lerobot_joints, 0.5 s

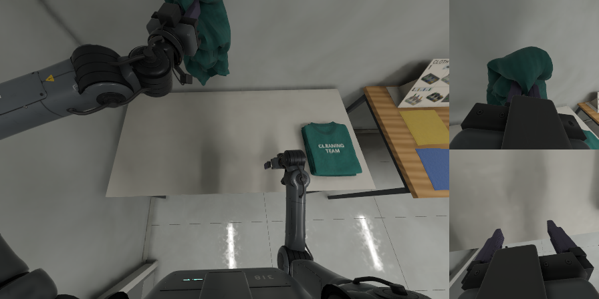R joints -6 -4 10 108 -12 -95 1, 414 -277 143, 12 1 -99, 1 -100 -1, 94. L joints 107 42 -99 113 -10 -51 108, 659 65 706, 95 -31 3, -31 -95 0, 15. Torso joints 607. Base. Camera 216 -1 914, 36 -1 -93, -3 -100 0
{"right_j1.pos": -6.4, "right_j2.pos": -3.7, "right_j3.pos": 9.7, "right_j4.pos": 108.3, "right_j5.pos": -11.5, "right_j6.pos": -94.7, "right_j7.pos": 0.6, "right_grip.pos": 100, "left_j1.pos": 107.1, "left_j2.pos": 42.5, "left_j3.pos": -99.5, "left_j4.pos": 112.8, "left_j5.pos": -9.8, "left_j6.pos": -50.7, "left_j7.pos": 107.6, "left_grip.pos": 16, "t1.pos": 606.7, "forward.pos": 0.0, "left.pos": 0.0, "turn_left.pos": 0.0}

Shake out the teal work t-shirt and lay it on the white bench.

{"right_j1.pos": -11.7, "right_j2.pos": -5.8, "right_j3.pos": 10.7, "right_j4.pos": 114.1, "right_j5.pos": -12.9, "right_j6.pos": -83.6, "right_j7.pos": -1.0, "right_grip.pos": 100, "left_j1.pos": 110.1, "left_j2.pos": 42.0, "left_j3.pos": -95.4, "left_j4.pos": 111.5, "left_j5.pos": -18.6, "left_j6.pos": -48.8, "left_j7.pos": 113.3, "left_grip.pos": 9, "t1.pos": 607.2, "forward.pos": -0.1, "left.pos": 0.0, "turn_left.pos": 0.0}
